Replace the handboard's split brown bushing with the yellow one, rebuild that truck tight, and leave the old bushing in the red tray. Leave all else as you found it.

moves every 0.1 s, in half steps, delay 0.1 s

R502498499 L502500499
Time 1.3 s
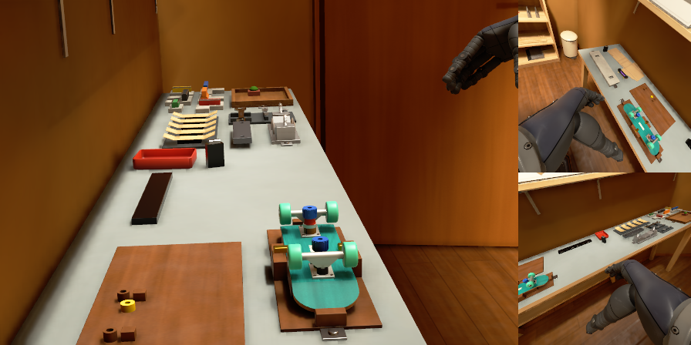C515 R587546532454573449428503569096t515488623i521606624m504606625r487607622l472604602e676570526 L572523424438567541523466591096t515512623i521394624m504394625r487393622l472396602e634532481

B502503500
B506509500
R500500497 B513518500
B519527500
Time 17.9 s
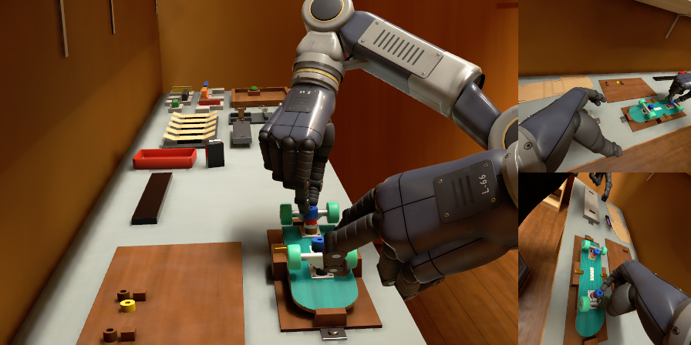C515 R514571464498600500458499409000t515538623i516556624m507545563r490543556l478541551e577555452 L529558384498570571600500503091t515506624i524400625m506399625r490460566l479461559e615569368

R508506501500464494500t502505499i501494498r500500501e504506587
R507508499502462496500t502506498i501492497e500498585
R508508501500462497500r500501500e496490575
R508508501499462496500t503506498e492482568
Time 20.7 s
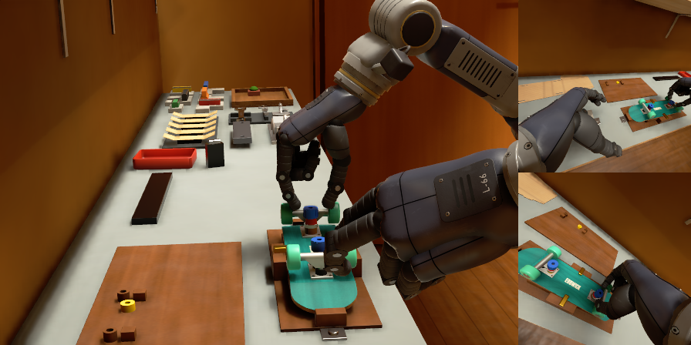C515 R515571464500600499402500519013t515527624i515567626m506543574r490540566l478540560e597561493 L529558384498570571600500503091t515506624i524400625m506399625r490460566l479461559e615569368

R500502500502608499500
R502502499502592499500e429478467
R503500497502558499500
R503498500502534499500e478500466
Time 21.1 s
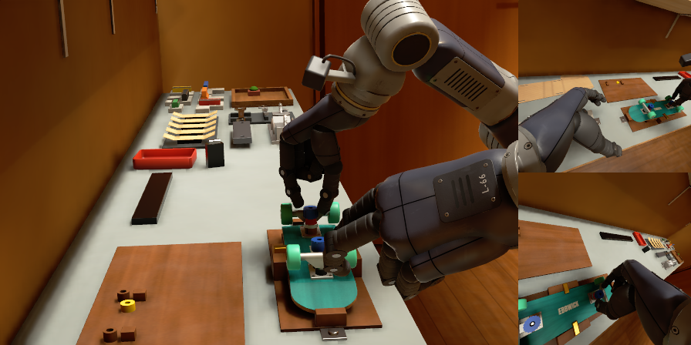C515 R515572464499600499436500576013t515527624i515567626m506543574r490540566l478540560e586558487 L529558384498570571600500503091t515506624i524400625m506399625r490460566l479461559e615569368

R499496498500526500500e498516436
R500498497500524500500e509524413
R504502499502522499500e513518414
R504504502502522499500e509510428
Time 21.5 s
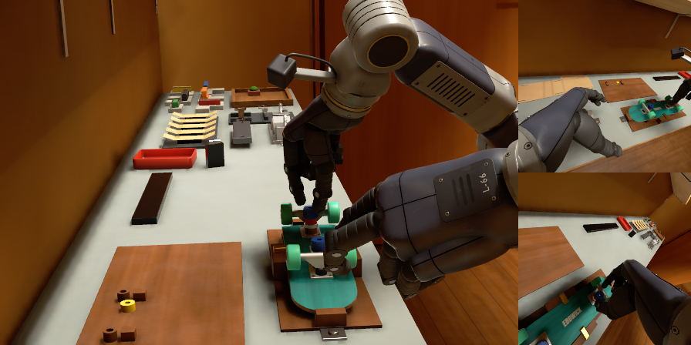C515 R515571464499600499455500589013t515527624i515567626m506543574r490540566l478540560e585560474 L529558384498570571600500503091t515506624i524400625m506399625r490460566l479461559e615569368

R503502503500524500500e503502436
R504500502500524500500e499498440
R501498502500530500500e496492435
R500500500500542500500e490482418
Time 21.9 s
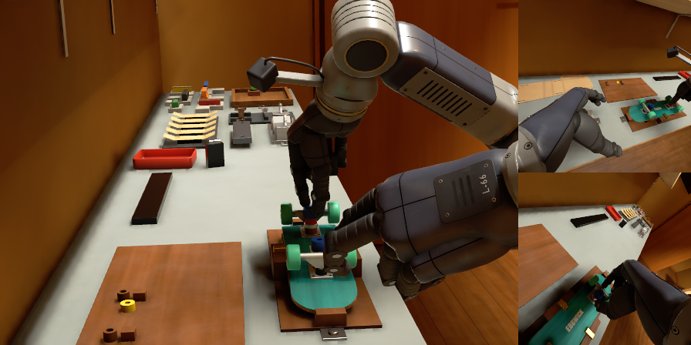C515 R515572464500600500472500596013t515527624i515567626m506543574r490540566l478540560e586562460 L529558384498570571600500503091t515506624i524400625m506399625r490460566l479461559e615569368

R502500499500548500500e487472411
R503500500500550500500e483464417
R503500503500558500500t500504500i500495500e476452420
R503502503502574499500e459428413
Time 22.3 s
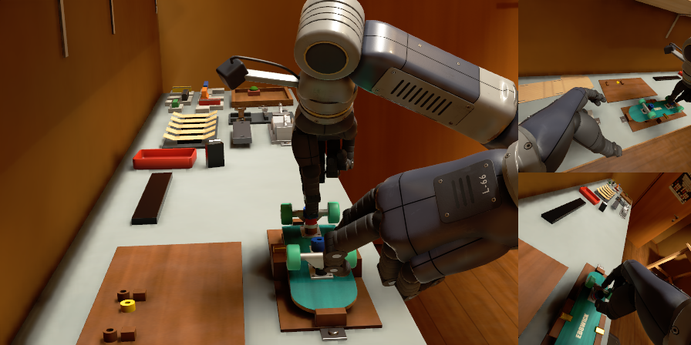C515 R515572464500600499506501600013t515527624i515567626m506543574r490540566l478540560e583556441 L529558384498570571600500503091t515506624i524400625m506399625r490460566l479461559e615569368

R503502500502582499500i500494500e448408418
R503502497500556500500t500499500i500494500e462434453
Ri500494500
Rt501502500i501496499
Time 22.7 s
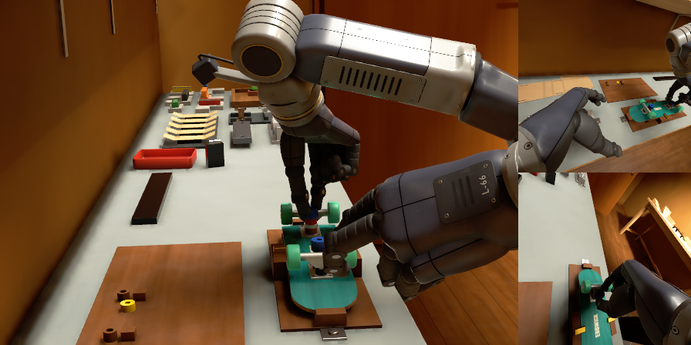C515 R515572464500600500555500584008t515530624i515562626m506544574r490540566l478540560e575540426 L529558384498570571600500503091t515506624i524400625m506399625r490460566l479461559e615569368

Rt501507498i501493497m500500498r500500498l501500499
Rt502513497i502490496m500500497r500500497l501500497
R501498502500496500500t501515496i502488495
R501498502500458500500t501513496m500500497r500500497e533506474
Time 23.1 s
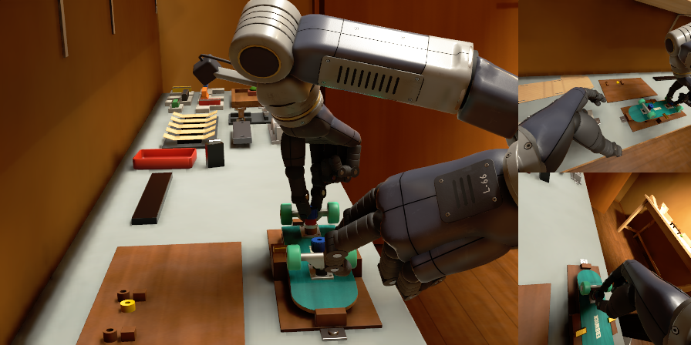C515 R515572464500600500556500583006t515530624i516558625m506544573r490540565l479540558e575540426 L529558384498570571600500503091t515506624i524400625m506399625r490460566l479461559e615569368

R501500502500416500500t501513496i502487495m500500497r500500497l501500498e569526464
R506498500500396500500m500500497l501501498
R504498502501390502500m500500497r500500497l500501498
R501500502501390502500m500500497l500500498
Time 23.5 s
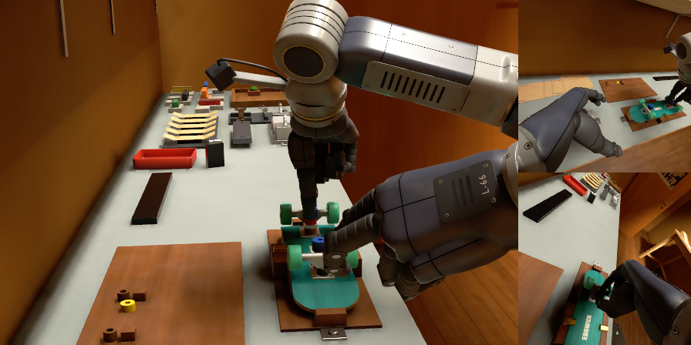C515 R515572464500600499506501600005t516531624i516558625m506544569r490540561l479540555e587546422 L529558383498570571600500503091t515506624i524400625m506399625r490460566l479461559e615569368

R501500502500392500500m500500497r500501497l500500498
R503500500500392500500
R503498500500390500500m500500497r500501498l500501498
R504498502500390500500
